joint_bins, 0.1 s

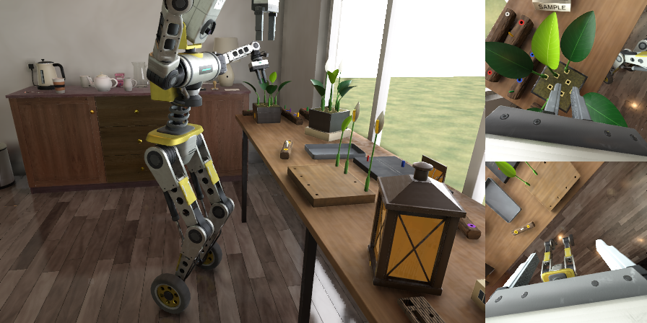R joints 153 21 -132 67 -35 106 -149, 428 -185 1303, 0 0 -100, 0 -100 0, 110. L joints 99 124 -78 73 103 -101 -88, 133 675 1042, 37 -18 -91, -64 -76 -11, 20. Torso joints 417. Base. Camera 802 -1299 1315, -35 87 -35, 93 38 1

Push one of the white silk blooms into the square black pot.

128 128 128 127 128 128 128 255 119 134 137 145 140 132 148 47 127 128 128 128
